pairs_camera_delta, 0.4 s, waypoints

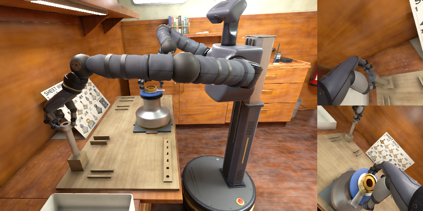R -39 -92 854, 4 90 43, -98 12 -16, 81, tips 2 -9 120, 24 87 126, 6 88 126, -10 40 66, -21 39 59. L -329 66 576, 5 90 43, 95 -17 26, 28, tips 15 -24 125, 24 -66 126, 7 -66 125, -10 -43 56, -22 -42 51. Base. Camera 510, -4 -90 -43

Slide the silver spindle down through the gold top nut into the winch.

R: position x=-1 y=-2 z=+2 rotation rx=-0.2 ry=+0.0 rz=+0.1 grip=-15 thumb thumb_x=+13 thumb_y=+15 thumb_z=+4 index index_x=+0 index_y=+0 index_z=+0 middle middle_x=+0 middle_y=+0 middle_z=+0 ring ring_x=+0 ring_y=+0 ring_z=+0 little little_x=+0 little_y=+0 little_z=+0 | L: position x=-1 y=-2 z=+2 rotation rx=-0.1 ry=+0.0 rz=-0.1 grip=-15 thumb thumb_x=+4 thumb_y=-33 thumb_z=-11 index index_x=-3 index_y=+19 index_z=-6 middle middle_x=-1 middle_y=+14 middle_z=-5 ring ring_x=+0 ring_y=+0 ring_z=+0 little little_x=+0 little_y=+0 little_z=+0 | base forward=+0 left=+0 turn_left=+0.0
